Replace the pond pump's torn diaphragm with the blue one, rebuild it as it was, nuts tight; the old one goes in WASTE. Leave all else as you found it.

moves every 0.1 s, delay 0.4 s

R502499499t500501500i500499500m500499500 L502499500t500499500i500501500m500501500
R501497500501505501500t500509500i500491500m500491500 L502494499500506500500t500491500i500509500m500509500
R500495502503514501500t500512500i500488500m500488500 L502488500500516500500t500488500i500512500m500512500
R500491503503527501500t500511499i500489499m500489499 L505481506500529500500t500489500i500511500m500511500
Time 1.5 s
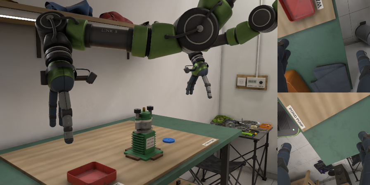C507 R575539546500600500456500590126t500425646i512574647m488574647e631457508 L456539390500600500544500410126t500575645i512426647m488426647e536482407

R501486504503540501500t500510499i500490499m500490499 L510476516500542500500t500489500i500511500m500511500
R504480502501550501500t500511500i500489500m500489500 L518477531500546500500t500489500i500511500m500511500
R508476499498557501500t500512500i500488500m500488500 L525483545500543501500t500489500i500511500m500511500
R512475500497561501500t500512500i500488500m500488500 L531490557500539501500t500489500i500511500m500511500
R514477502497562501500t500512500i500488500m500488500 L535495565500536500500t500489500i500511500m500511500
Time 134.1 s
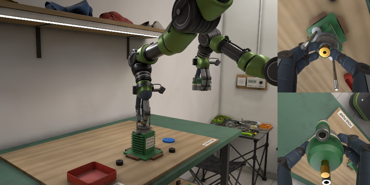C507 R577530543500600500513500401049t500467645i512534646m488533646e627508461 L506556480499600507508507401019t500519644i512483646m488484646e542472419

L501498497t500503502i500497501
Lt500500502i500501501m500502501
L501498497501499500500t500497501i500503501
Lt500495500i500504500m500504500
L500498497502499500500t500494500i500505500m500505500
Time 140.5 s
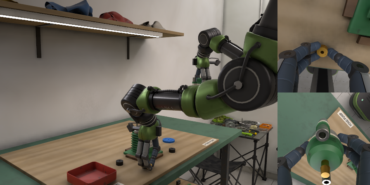C507 R577530543500600500513500401049t500467645i512534646m488533646e626508461 L510585447500600499559500581012t500515646i512486647m488486647e556511370

L500476499m500492500
hold
hold
Lt500501500m500499500
hold
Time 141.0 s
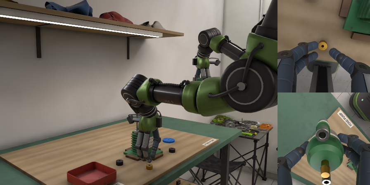C507 R577530543500600500513500401049t500467645i512534646m488533646e626508461 L510576447500600499559500581027t500523646i512478647m488479647e557511368

hold
Lt500503501i500497501m500498501
Lt500515503i500486503m500486503
Lt500532504i500468504m500468504
Lt500542500i500458500m500458500
Lt500535496i500464496m500464496
hold
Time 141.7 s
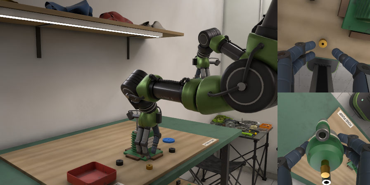C507 R577530543500600500513500401049t500467645i512534646m488533646e626508461 L510574447500600499559500581035t500527646i512474647m488475647e557511368

hold
Lt500503499
hold
L501493498t500491500i500508500m500508500
L501482498t500488500i500512500m500512500
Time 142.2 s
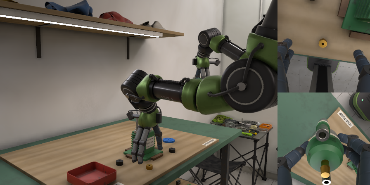C507 R577530543500600500513500401049t500467645i512534646m488533646e626508461 L510574447500600499559500581126t500573646i512428647m488428647e557511368

L501466499t500489500i500511500m500511500
L500448499t500489499i500511499m500510499
L500434500500499500500t500489500i500511500m500511500
L500426502500498500500t500489500i500511500m500511500
L499426512501491500500t500488500i500512500m500512500
